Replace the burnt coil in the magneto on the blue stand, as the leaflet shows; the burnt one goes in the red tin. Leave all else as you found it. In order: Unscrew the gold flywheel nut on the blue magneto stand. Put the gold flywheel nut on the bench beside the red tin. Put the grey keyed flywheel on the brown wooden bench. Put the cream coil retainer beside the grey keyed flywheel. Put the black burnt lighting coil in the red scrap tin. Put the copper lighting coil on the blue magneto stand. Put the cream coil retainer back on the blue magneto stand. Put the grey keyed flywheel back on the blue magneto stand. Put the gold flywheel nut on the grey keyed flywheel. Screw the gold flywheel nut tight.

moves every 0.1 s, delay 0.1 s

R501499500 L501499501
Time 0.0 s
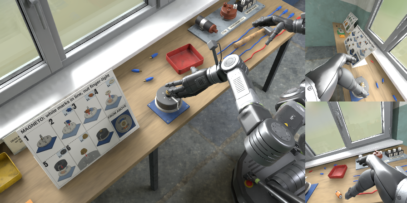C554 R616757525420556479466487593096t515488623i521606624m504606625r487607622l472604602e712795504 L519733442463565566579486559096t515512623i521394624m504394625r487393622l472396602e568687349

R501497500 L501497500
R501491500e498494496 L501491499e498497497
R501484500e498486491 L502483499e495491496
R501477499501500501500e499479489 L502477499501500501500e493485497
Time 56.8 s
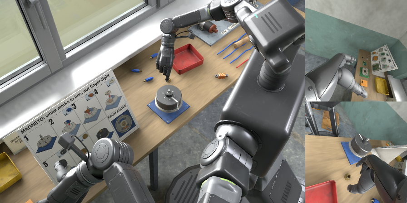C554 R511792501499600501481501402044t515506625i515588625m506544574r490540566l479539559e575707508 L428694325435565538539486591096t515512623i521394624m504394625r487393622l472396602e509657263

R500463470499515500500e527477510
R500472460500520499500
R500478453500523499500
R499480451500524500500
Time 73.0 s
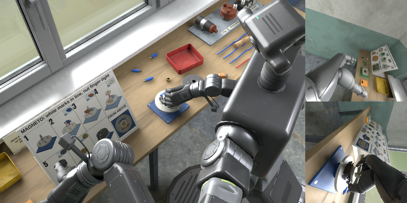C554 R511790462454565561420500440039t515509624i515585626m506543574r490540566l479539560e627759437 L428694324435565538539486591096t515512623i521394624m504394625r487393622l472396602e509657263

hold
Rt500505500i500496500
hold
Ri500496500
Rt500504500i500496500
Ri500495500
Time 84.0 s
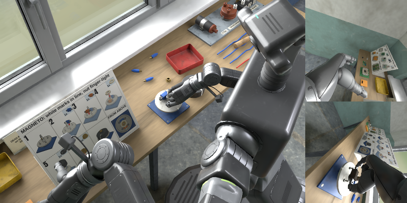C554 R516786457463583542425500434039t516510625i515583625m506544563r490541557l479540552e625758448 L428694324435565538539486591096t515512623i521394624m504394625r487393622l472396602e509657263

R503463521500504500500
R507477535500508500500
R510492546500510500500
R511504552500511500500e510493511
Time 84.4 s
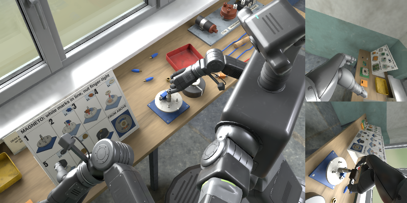C554 R517772465465583544421500438039t516510625i515583625m506545562r490542556l478541551e623758453 L428694324435565538539486591096t515512623i521394624m504394625r487393622l472396602e509657263

R511507554500511500500e509494508
R511507554500512500500e507494508
R511507553500512500500e505494509
R511508553500511500500e502496508
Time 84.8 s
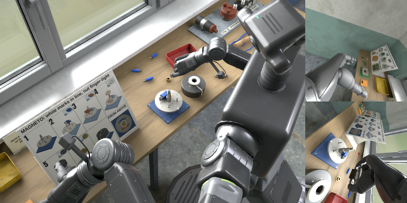C554 R523774487473583549412500452039t516510624i515583625m506545562r490542556l478541551e627754458 L428694324435565538539486591096t515512623i521394624m504394625r487393622l472396602e509657263

R511507553500511500500
R512507553501512500500
R511507552501512500500
R511511551500511499500
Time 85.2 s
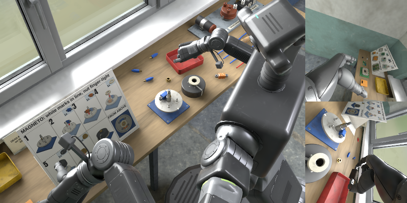C554 R529778510481583553406500467039t516510624i515583625m506545562r490542556l478541551e627753462 L428694324435565538539486591096t515512623i521394624m504394625r487393622l472396602e509657263

R510517547500510499500e491500507
R507521535501508500500
R503523518
R501519506
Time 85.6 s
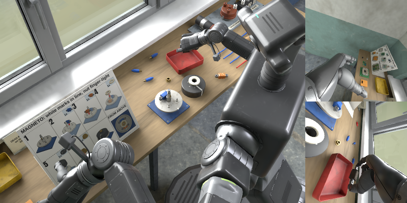C554 R533784529490583555402500481039t516510624i515583625m506545562r490542556l478541551e624752466 L428694325435565538539486591096t515512623i521394624m504394625r487393622l472396602e509657263

R500510501500500500500
hold
hold
hold
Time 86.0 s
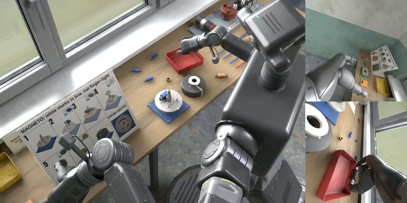C554 R534789530490583555402500482039t516510624i515583625m506545562r490542556l478541551e623753465 L428694324434565538539486591096t515512623i521394624m504394625r487393622l472396602e509657263

hold
hold
R499499500
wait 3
R498508502
R497517503
R497524502500501500500
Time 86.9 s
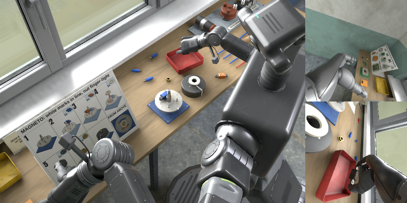C554 R534790530490583555402500482039t516510624i515583625m506545562r490542556l478541551e623753465 L428694324434565538539486591096t515512623i521394624m504394625r487393622l472396602e509657263

R498525501t499513499r500501500l500501500
R499522500
R499516501
R499511501
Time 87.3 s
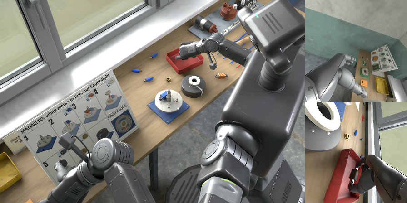C554 R533801531491583555401500483039t515510624i515583625m506545562r490543556l478542551e621754464 L428694324435565538539486591096t515512623i521394624m504394625r487393622l472396602e509657263

R500508501
Re498503497
hold
hold
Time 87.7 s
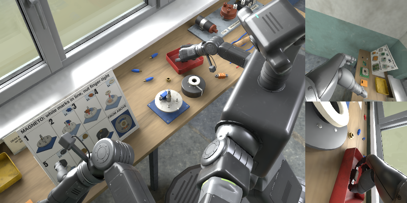C554 R533804531491583555401500483039t515510624i515583625m506545562r490543556l478542551e620755463 L428694324435565538539486591096t515512623i521394624m504394625r487393622l472396602e509657263

hold
Rt501509500i501491500
Rt500503500i500497500
R499500500t500499500i500501500
